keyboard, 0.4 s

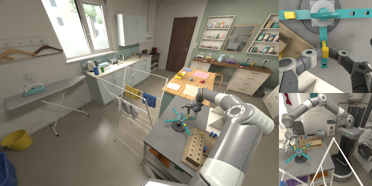R 492 704 620, -4 99 9, -6 -10 99, 7, tips 0 -17 175, 30 97 176, 0 13 177, -30 94 176. Base. Camera 1739, 0 58 81, 100 0 0

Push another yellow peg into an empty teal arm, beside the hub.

> f5 x7
